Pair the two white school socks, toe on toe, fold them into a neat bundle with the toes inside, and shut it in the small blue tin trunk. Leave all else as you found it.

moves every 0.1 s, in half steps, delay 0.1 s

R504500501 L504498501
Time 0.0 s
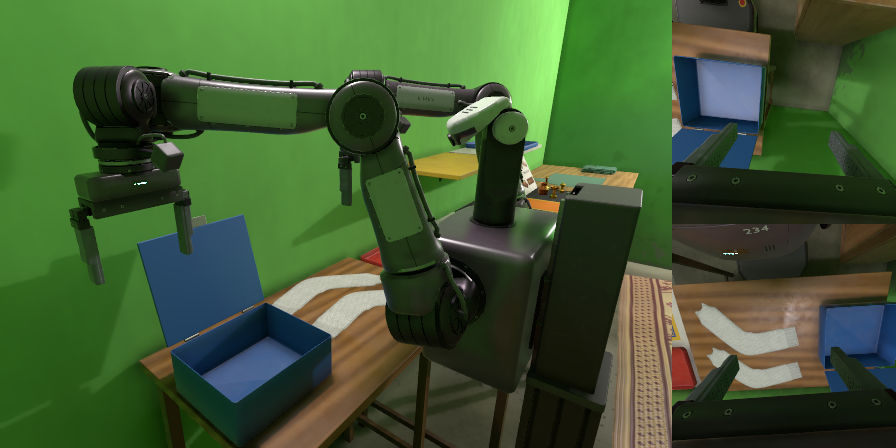C518 R515550441500600500438500421110e585504470 L436554366500600500438500421110e511506380

R504496501 L504496501
R503488499e496492502 L503488499e494492501
R503480499e495480497 L503480499e494482498
R504472501e495470497 L503470499e495472497
R504464501e496464499 L504462501e496464499
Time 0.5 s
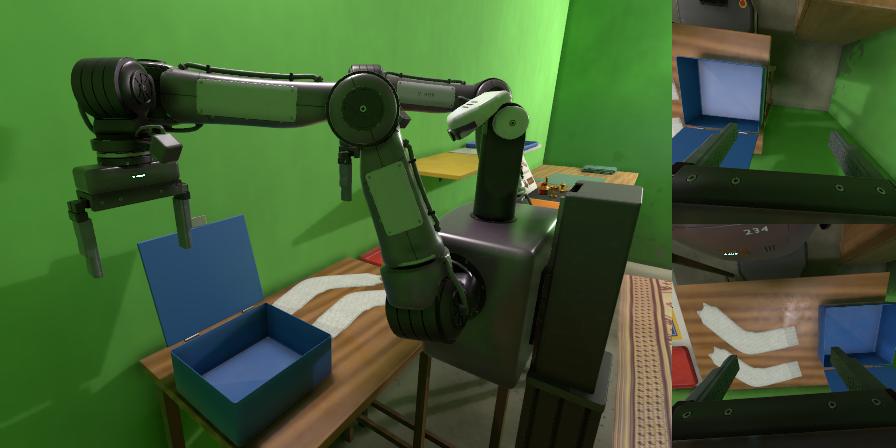C518 R515546441500600500438500421110e585500471 L436550365500600500438500421110e511502380

R504454501e495460507 L504454501e495460507
R503446502e495460514 L504446501e497460515
R502448501e495462511 L503446502e497462515
R503456499e495462504 L503452502e495462507
R503458499e496460499 L503458499e496462499
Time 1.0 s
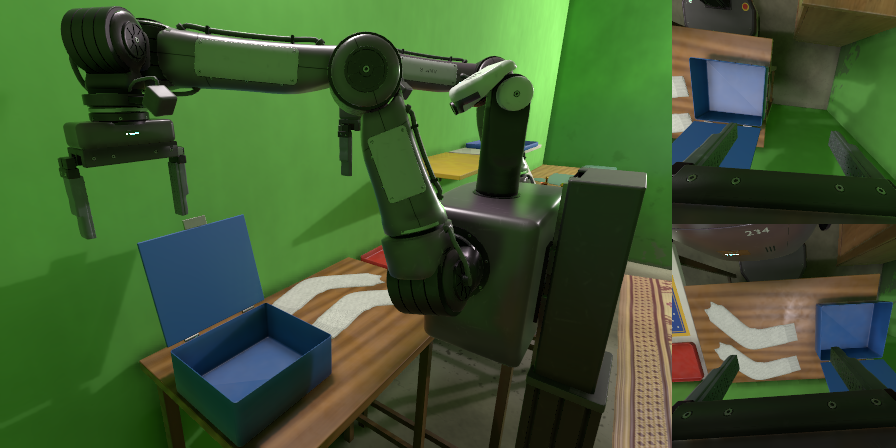C518 R515533441500600500438500421110e585489473 L436536366500600500438500421110e511490383

R503458499e496460499 L504458498e496460499
R504458501e496460502 L503456499e494460501
R504456501e496460502 L504456501e496460502
R504458501e496460499 L504458501e496460499
R504458501e496460499 L504458501e494462501
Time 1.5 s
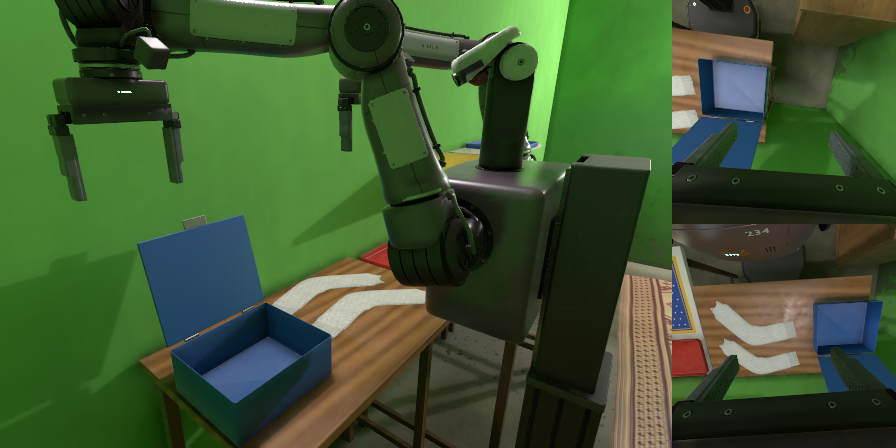C518 R515521441500600500438500421110e585477473 L436525366500600500438500421110e511479383

R504460501e496460499 L503458499e494462498
R503460499e496460499 L503458499e494462501
R503460499e494462498 L504460501e496462499
R504458501e494462501 L503458502e494462501
R504458501e496460502 L504456501e494460501
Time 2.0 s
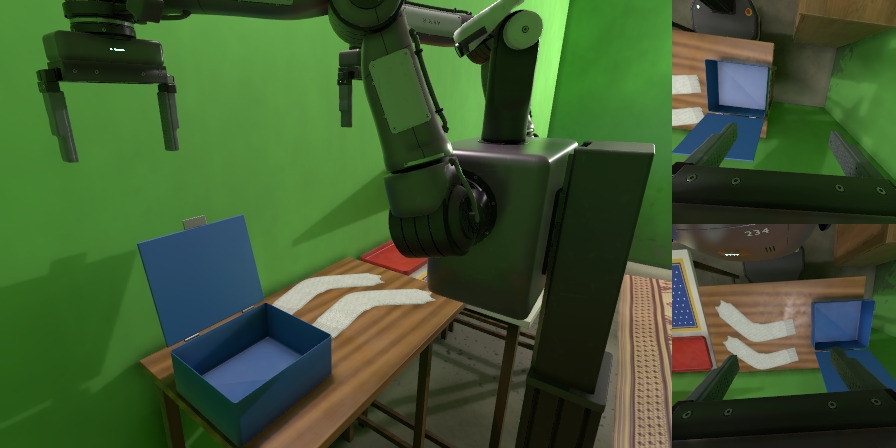C518 R515510441500600500438500421110e585466473 L436514366500600500438500421110e511467383

R504460501e496460499 L504456501e494460501
R504460501e496460499 L504458501e494460498
R504458501e496460499 L503458499e494460498
R503456499e496460502 L503456499e496460502
R503458499e494462501 L504458501e494462501
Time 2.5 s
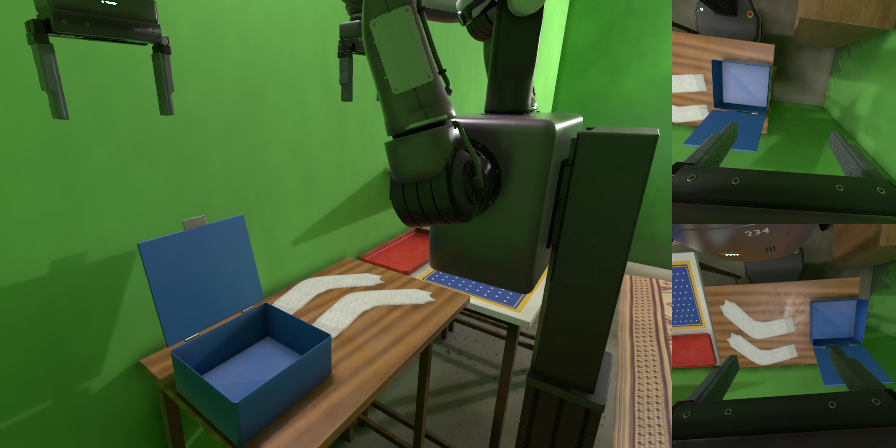C518 R515498441500600500438500421110e586455472 L436502365500600500438500421110e511456382

R504460501e494462501 L504458501e494462501
R504462501e496462499 L504460501e494462501
R504464501e496462495 L504464501e493462495
R504472501e495460487 L504472501e491462484
R504482501e492474490 L504482501e492474487
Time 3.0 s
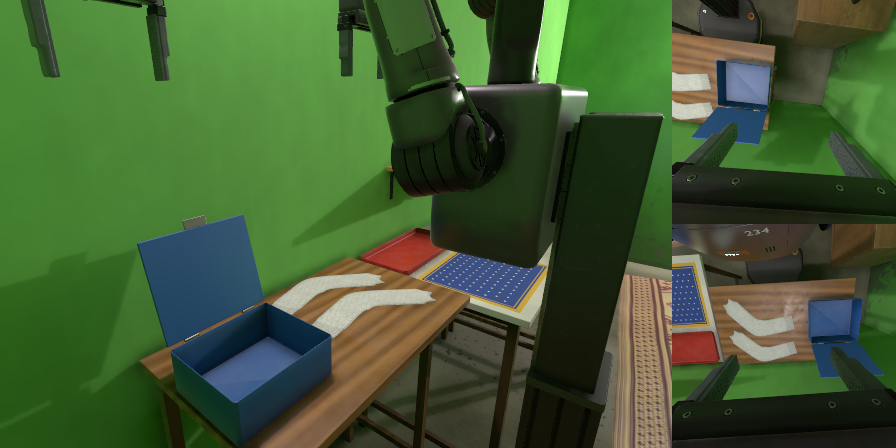C518 R515489441500600500438500421110e586443471 L436492366500600500438500421110e511445381

L503492499
hold
hold
L506496502
hold
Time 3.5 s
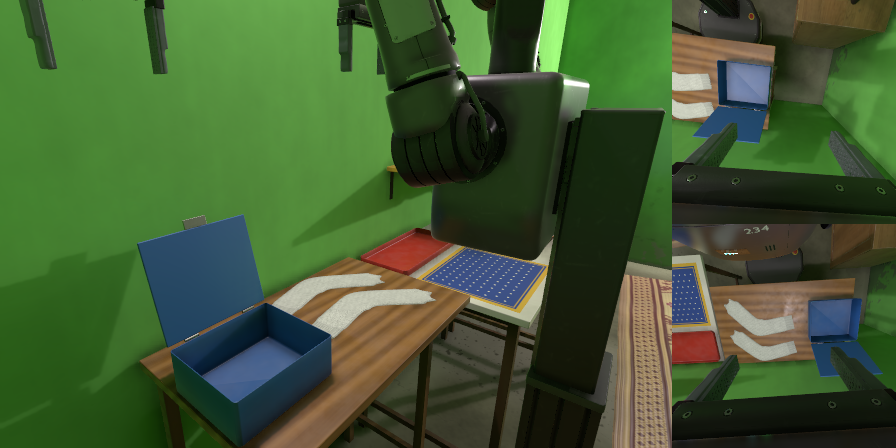C518 R515488441500600500438500421110e585442471 L435492366500600500438500421110e511444380

hold
B499498493
B497496480
B495493464
B494490450
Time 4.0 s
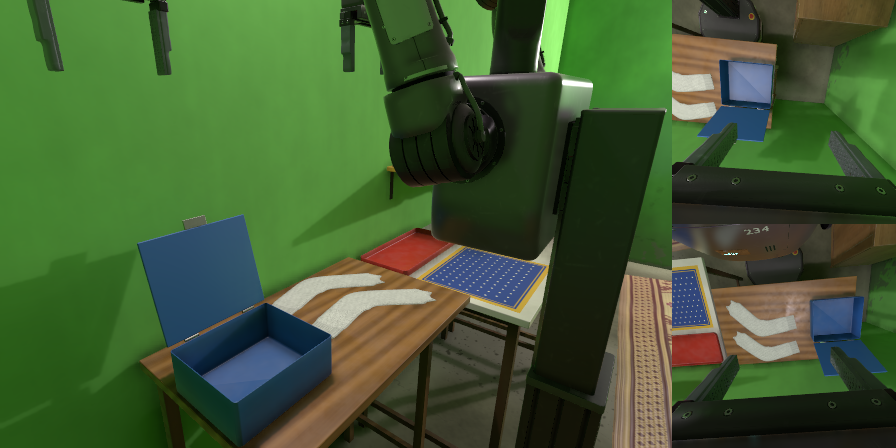C518 R518488445500600500434501425110e591442471 L435492374501600500434501425110e512443385

B493487440
B491486434
B490486431
B491486432
B492487437
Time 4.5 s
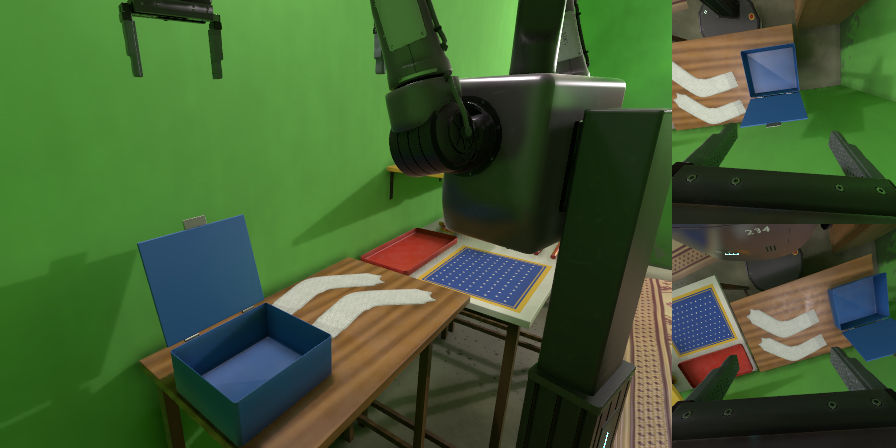C518 R540488463500600500417500444110e615442470 L441491415500600500417500444110e517443406

B492489444
B494491455
B496493469
B498496484
hold
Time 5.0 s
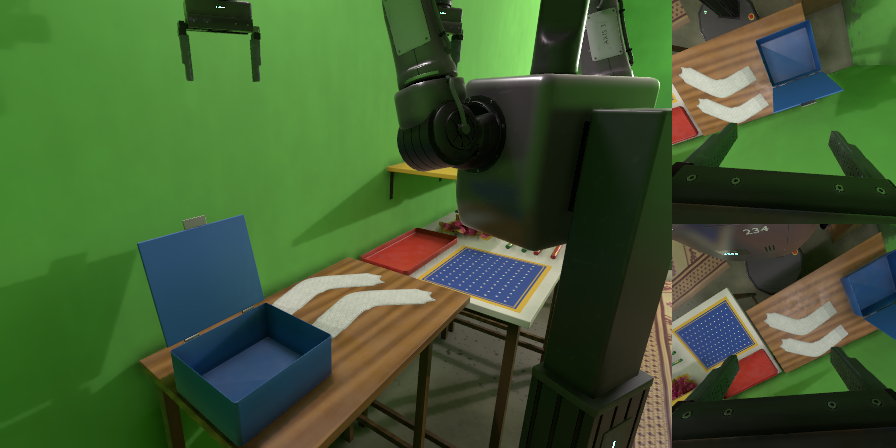C518 R554488471500600500410500457110e629442466 L449491438500600500410500457110e522444418

hold
hold
hold
hold
hold
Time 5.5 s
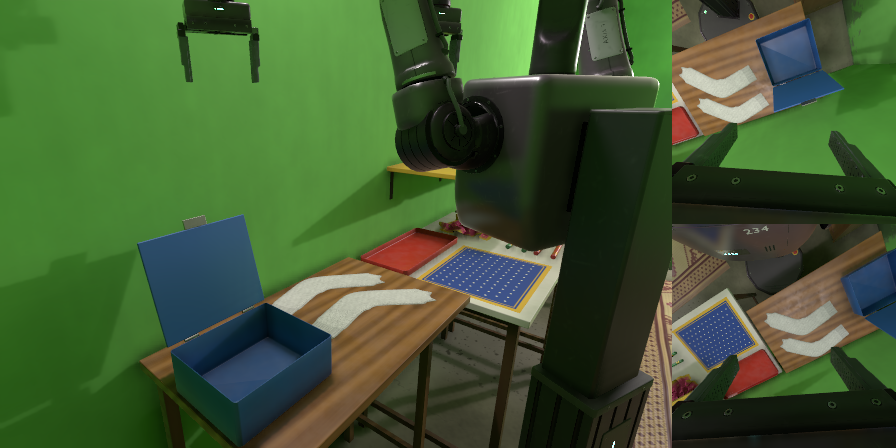C518 R553488470500600500410500457110e629442466 L448492437500600500410500457110e523443418

hold
hold
hold
R499500497497502501460 L502500494498502499460
R487508498486516500460 L504508481489512498460
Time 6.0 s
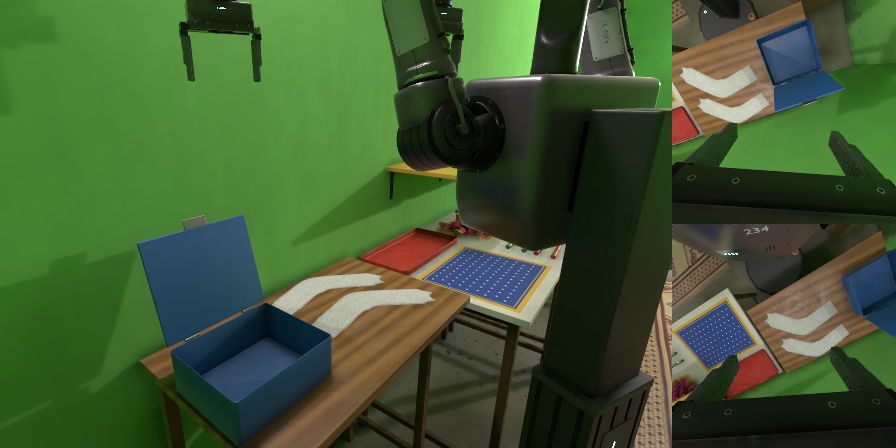C518 R553488470500600499410500457110e629442466 L449492437501600499410500457110e523444418

R473516501474532499460 L503516468480522494460
R467524506470540498500 L502524465477528491500
R466532508470542498500 L503530468478528490500
R468540507473544496460e483508508 L505536472481528489460
R473548508478546497460e485500494 L510542475482530488460
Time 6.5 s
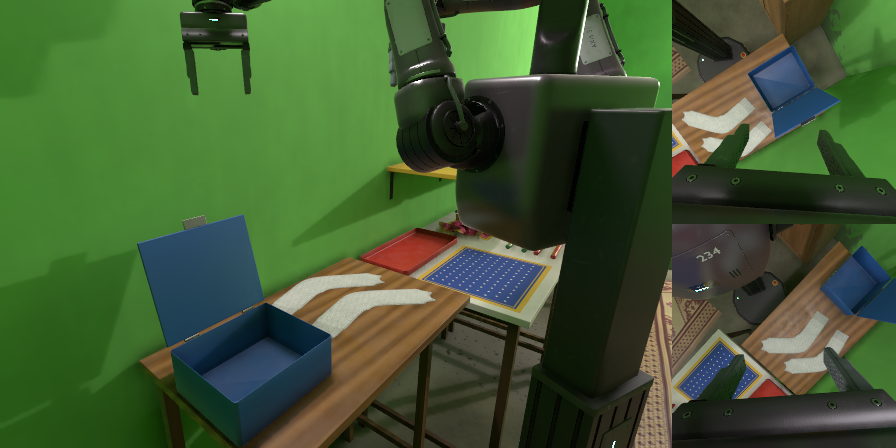C518 R544496472498596473400496494079e625446474 L449500430507598479402503481067e525445425

R478558511481546496460e483500486 L514548480482530488469
R482568519483548496466e485498483 L517554492485528487500
R484580530488550499500e499496484 L520562506489528485500
R490590536493550500500e512496493 L521568515491528484500e487502494
R496590538497546501500e517496504 L522570520496526485500e503496492
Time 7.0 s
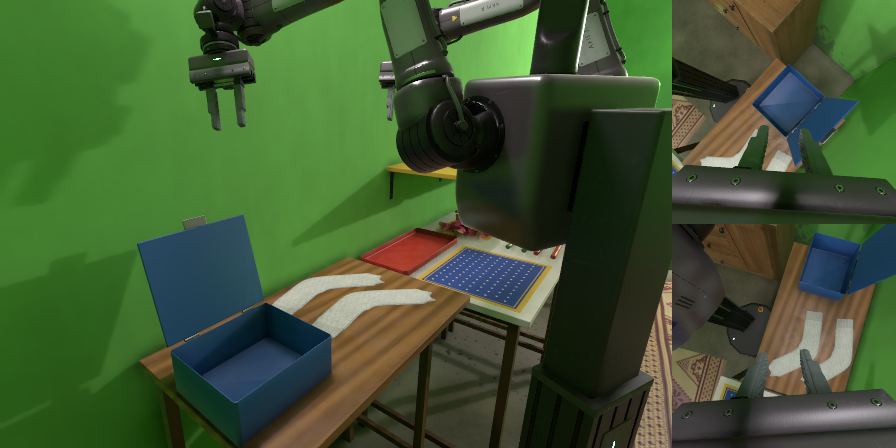C518 R537517479486592463408502539036e624445470 L452516429513592464402516507036e523446425

R502588536501542503500e512500508 L525566524499522487500e510496500
R507594536504544505500e509504516 L527568531501520488500e506502509
R509606543504546508500e510508531 L531578540503520488500e497506515
R512614547508546510500e511516551 L532584549506520487500e489512524
R512616550510546514500e516528569 L531584553508518488500e484518530
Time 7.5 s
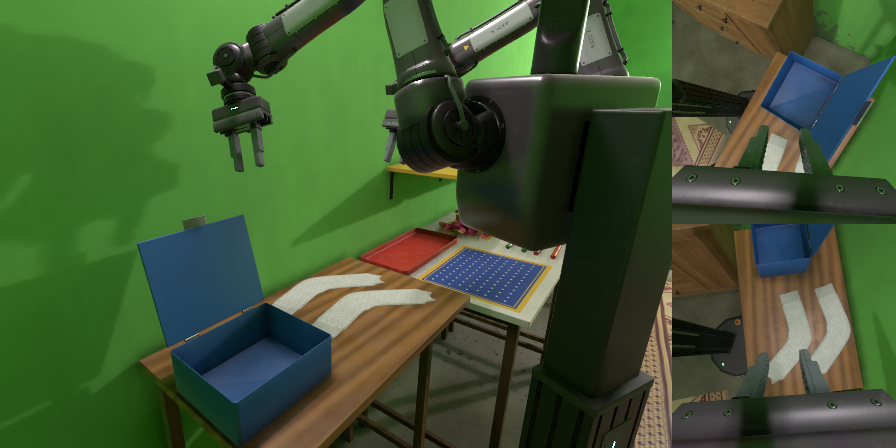C518 R538545490467591475433496574036e628446477 L459537439517591462408529527036e524446428

R517616550511544515500e518542587 L532584556510518490500e480522537
R519614547510542517500e519560603 L534582557510518490500e478528546
R520614545509542518500e521582614 L533582559511518491500e478536553
R519614547508544520500e525606616 L531584560513518492500e479544559
R516612547504546522500e530628612 L531586558514520490500e483550561
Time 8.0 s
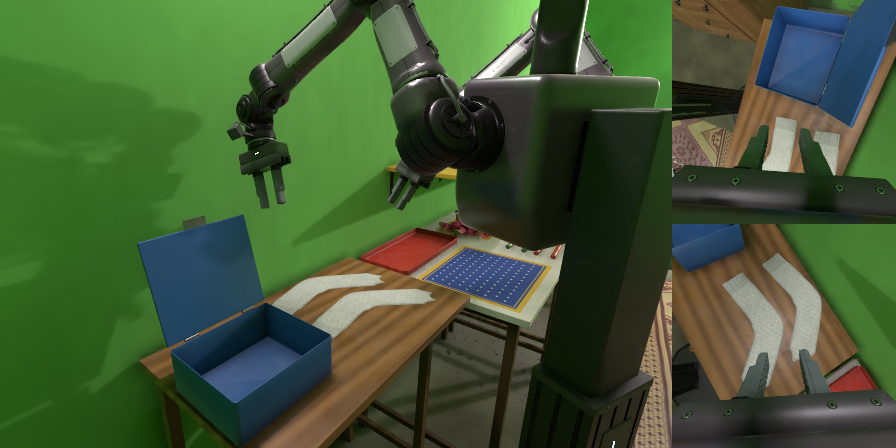C518 R542577505448585500470481593036e633465505 L467561455519592466417534545036e520455441

R514610546501546523500e538650601 L529586556516522491500e486554563
R514606543499546523500e544662581 L524584553516526494500e491556559
R511600541496548524500e546662556 L523582547516528494500e494558554
R508588537493548522500e542650531 L519578542518528495500e498560552
R506578533489548519500e534634514 L514574536519530496500e507564551
